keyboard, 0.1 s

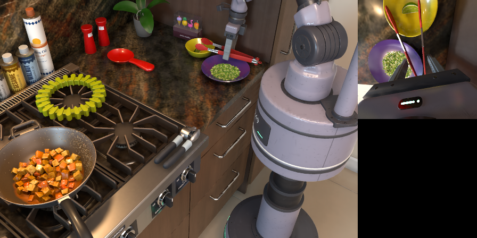R 208 853 1366, -11 99 -3, 40 7 91, 62. Camera 1809, 0 67 74, 100 0 0

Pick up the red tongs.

> x3
